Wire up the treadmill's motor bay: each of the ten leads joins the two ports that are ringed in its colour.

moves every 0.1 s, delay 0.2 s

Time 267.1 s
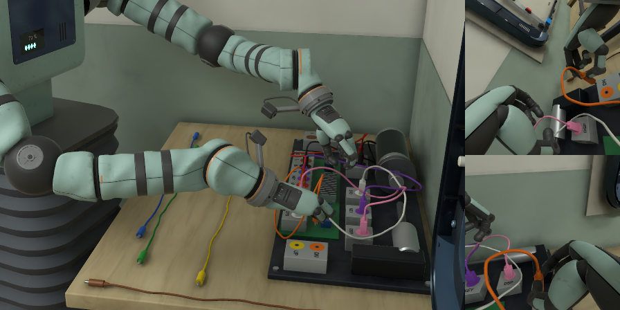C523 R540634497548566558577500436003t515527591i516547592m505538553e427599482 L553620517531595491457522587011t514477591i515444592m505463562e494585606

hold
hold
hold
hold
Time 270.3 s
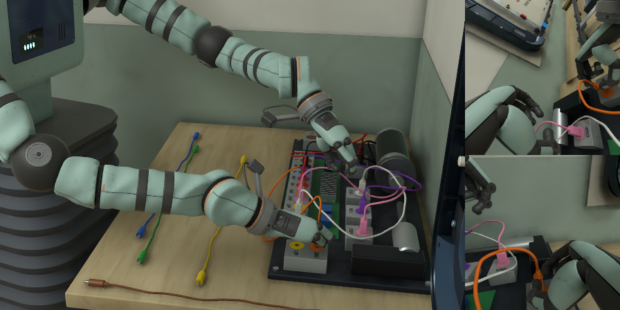C523 R541642497551566556577495436002t517527591i516547592m505538553e428600485 L553620516533594491459523588011t514477591i515444592m505463562e494585605

R498498501t500509495i502491495
Rt500499500i500501500
R499498501
R499496502496500504500t500498500i499503500
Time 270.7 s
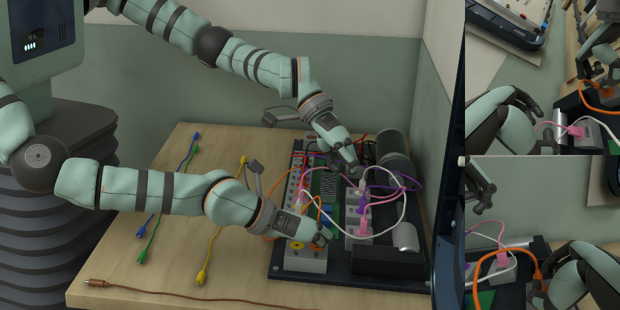C523 R541642497551566556577495436003t517527591i517547592m505538553e428601485 L553620516532594491459523588011t514477591i515444592m505463562e494585605

R499494502491500509500t500497500i499503500
R499493502489500511500t500495499i499506499m500500501
R499494502489500511500t499498499m500499505
R499495502489501511500t498501499i499503499m500500505
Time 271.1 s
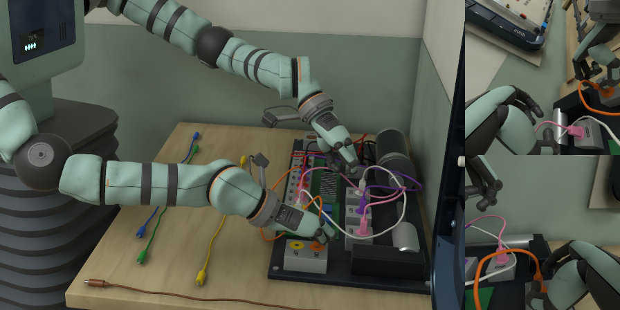C523 R541641497543576548577496437008t517524591i515551592m505538553e430599486 L553620516532594491459523588011t514477591i515444592m505463562e494585605

R499495503488501511500m500500505
R500494502488500511500m500500505e516484506
R500494502489500511500t499501500
R499495502489501511500
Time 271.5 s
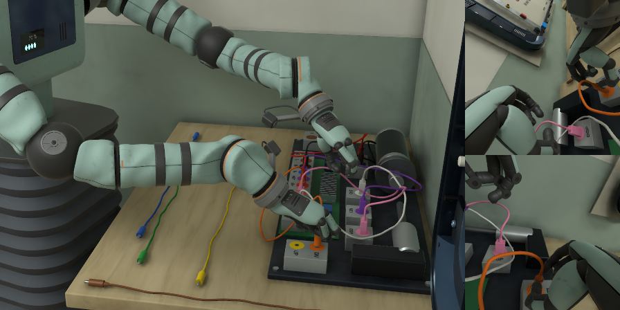C523 R540640498530589534577498437009t515524590i515554591m505537559e435595488 L553620516532594491459523588011t514477591i515444592m505463562e494585605

R499495502490501511500
R499496501493500507500i500499500m500500501
hold
hold
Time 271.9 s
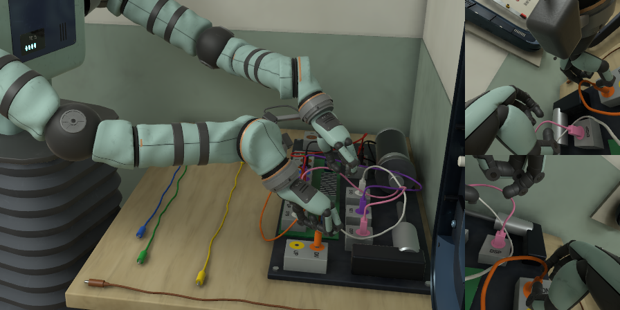C523 R540639498517596520577500436008t515525590i515554591m505537562e441589493 L553620516532594491459523588011t514477591i515444592m505463562e494585605

hold
Rt500504500i500495500
R499498501
hold
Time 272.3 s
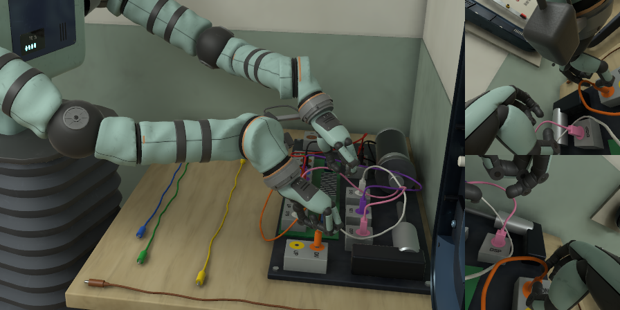C523 R540639497516597520577500436007t515525590i515553591m505537562e441589493 L553620516532594491459523588011t514477591i515444592m505463562e494585605

Rt500502500i500498500
hold
Rt500500499i500498499
Rt501507496i502491496m500500498
Rt500500499i500499500m499500500
Rt501507497i501494497m500500499
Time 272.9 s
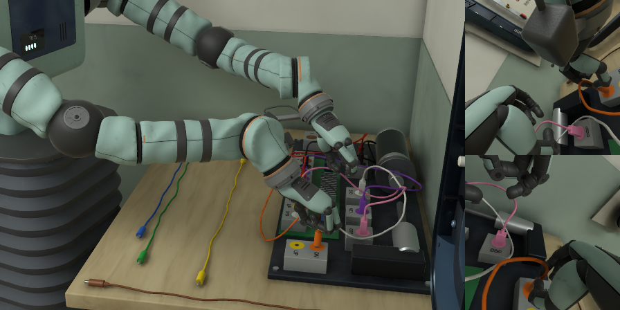C523 R541639498517597520577500436000t515529590i515548591m505537562e441589493 L553620516532594491459523588011t514477591i515444592m505463562e494585605

Rt501508497i501494497m500500497
Rt501507497
R498499500t501506498i501495498
R498500500t500504498i500496498m500500497
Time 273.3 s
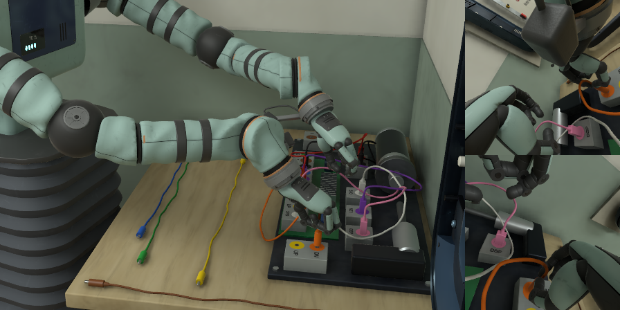C523 R541639498517597520577500436000t515531590i516546591m505537560e441589493 L553620516532594491459523588011t514477591i515444592m505463562e494585605

R498501499t500503499i500497499
R498503499t500502499i500498499m500500497
R498505499t500502500
R498505500t500501500i500499500m500500501
